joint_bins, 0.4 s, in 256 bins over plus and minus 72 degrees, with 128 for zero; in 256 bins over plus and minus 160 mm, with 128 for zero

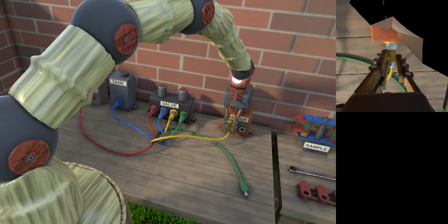R joints 24 55 21 54 1 47 -26, 737 -315 65, 5 0 -100, 1 -100 0, 18. Torso joints 352. Base. Camera -182 -309 693, 81 24 -54, 31 -95 4

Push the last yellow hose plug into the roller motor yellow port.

128 127 128 129 128 127 128 69 128 128 128 128
